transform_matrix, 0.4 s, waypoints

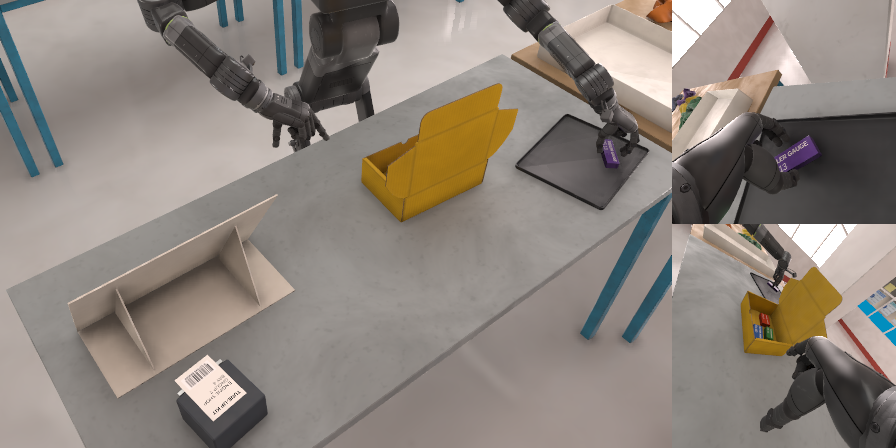R 403 -343 193, 7 16 -98, 41 89 18, 72, tips 15 -12 123, 16 106 124, 6 44 74, -10 40 67, -21 39 60. L 590 475 30, 0 0 -100, -49 -87 0, 46, tips 15 -17 124, 23 -77 125, 6 -78 126, -10 -41 66, -21 -39 60. Base. Camera 1461 -743 1117, -62 29 -73, 41 91 1
right matrix: -0.909 0.410 0.075 0.403 0.417 0.895 0.161 -0.343 -0.001 0.177 -0.984 0.193; gripper: 0.072; thumb: 0.015 -0.012 0.123; index: 0.016 0.106 0.124; middle: 0.006 0.044 0.074; ring: -0.010 0.040 0.067; little: -0.021 0.039 0.060
left matrix: 0.874 -0.487 0.000 0.590 -0.487 -0.874 -0.003 0.475 0.001 0.002 -1.000 0.030; gripper: 0.046; thumb: 0.015 -0.017 0.124; index: 0.023 -0.077 0.125; middle: 0.006 -0.078 0.126; ring: -0.010 -0.041 0.066; little: -0.021 -0.039 0.060
base: 0.000 0.000 0.000

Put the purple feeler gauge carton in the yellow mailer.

right matrix: -0.910 0.408 0.076 0.403 0.415 0.896 0.160 -0.343 -0.003 0.177 -0.984 0.193; gripper: 0.071; index: 0.016 0.105 0.124; middle: 0.006 0.043 0.074
left matrix: 0.874 -0.486 0.002 0.590 -0.486 -0.874 -0.001 0.474 0.002 0.000 -1.000 0.021; gripper: 0.048; thumb: 0.015 -0.015 0.124; index: 0.023 -0.079 0.125; middle: 0.006 -0.079 0.126
